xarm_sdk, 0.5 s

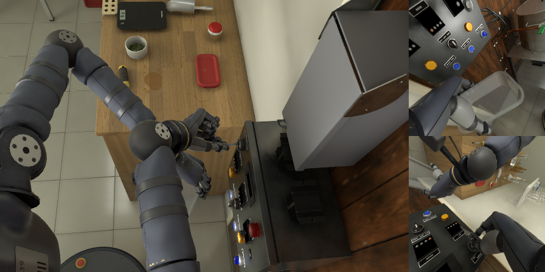R 490 263 1362, 87 -14 -48, -10 89 -45, 0, tips 16 41 124, 17 54 125, 6 45 63, -10 43 56, -22 41 51. L 416 259 1094, -3 -6 -100, -88 47 0, 88, tips 15 6 124, 21 -103 125, 4 -91 126, -13 -92 122, -27 -92 108. Camera 370 -60 2036, 11 45 -88, 99 -9 7
right.set_servo_cartesian([490.3, 263.1, 1361.6, -136.8, 49.1, -138.3])
right.set_gripper_position(0)
right.move_thumb(16.4, 41.5, 124.1)
right.move_index(16.7, 53.6, 125.2)
right.move_middle(6.1, 44.7, 62.7)
right.move_ring(-10.4, 42.9, 55.7)
right.move_little(-22.0, 41.5, 51.0)
left.set_servo_cartesian([415.8, 259.3, 1093.9, -179.8, -4.0, -118.2])
left.set_gripper_position(779)
left.move_thumb(15.3, 6.0, 124.3)
left.move_index(20.9, -103.0, 125.1)
left.move_middle(4.0, -91.0, 125.5)
left.move_ring(-12.5, -91.8, 122.3)
left.move_little(-27.4, -92.3, 108.1)

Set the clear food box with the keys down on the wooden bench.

right.set_servo_cartesian([468.5, 261.9, 1359.4, -137.8, 49.1, -138.6])
right.move_thumb(17.4, 49.3, 121.5)
right.move_index(17.9, 45.3, 122.1)
right.move_middle(6.1, 44.6, 63.4)
right.move_ring(-10.2, 42.6, 55.8)
right.move_little(-21.5, 41.3, 51.1)
left.set_servo_cartesian([416.0, 259.2, 1094.2, -179.9, -4.0, -118.2])
left.set_gripper_position(643)
left.move_thumb(14.6, -6.7, 126.5)
left.move_index(20.3, -97.0, 127.1)
left.move_middle(4.9, -85.8, 125.3)
left.move_ring(-12.5, -90.0, 122.5)
left.move_little(-27.6, -93.9, 108.0)
